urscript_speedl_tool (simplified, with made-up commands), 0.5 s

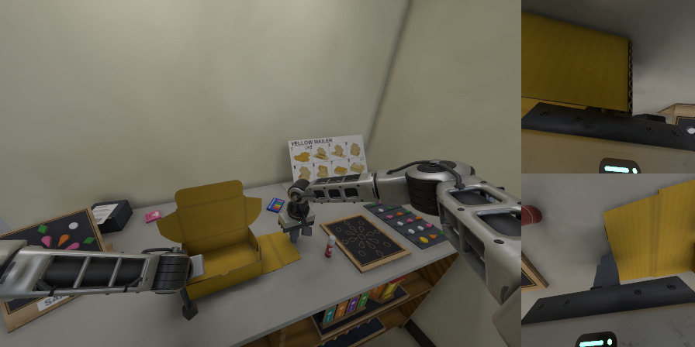R 117 496 442, -1 100 4, -94 0 -34, 0. L -219 488 320, -23 81 55, -94 -3 -34, 17. Base. Camera 1289, 0 46 89, 100 0 0

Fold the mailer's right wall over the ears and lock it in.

right: speedl(in_tool([-0.001, 0.013, -0.047, -0.15, 0.01, 0.00]), a=5)
right: rq_move(254)
left: speedl(in_tool([0.000, 0.000, 0.000, 0.00, 0.00, 0.00]), a=5)
left: rq_move(216)
set_base([0.000, 0.000, 0.000])
